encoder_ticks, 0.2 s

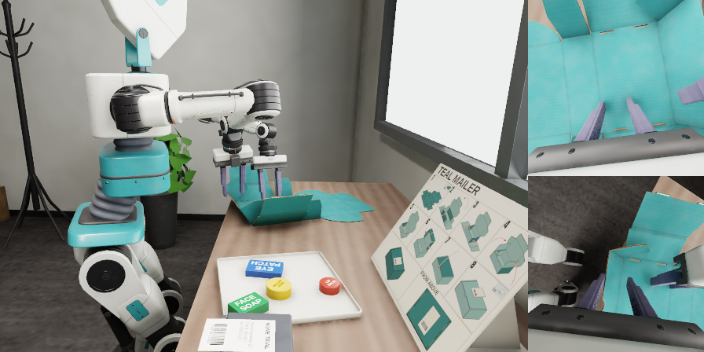R joints 96 13 -108 110 83 -58 9, 361 59 848, 7 26 -96, 100 0 8, 51. L joints 78 28 -93 82 89 -68 -37, 508 67 797, 0 -26 -97, -100 0 0, 50. Torso joints 339. Base. Camera 57 -1207 1249, 30 92 -26, 95 -31 1
3139,2198,815,3303,2991,1392,2145,51,2931,2361,992,2983,3062,1277,1629,50,339,0,0,2048

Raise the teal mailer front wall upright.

3092,2279,840,3272,3026,1470,2025,50,2923,2359,987,2978,3057,1284,1625,50,338,0,0,2048
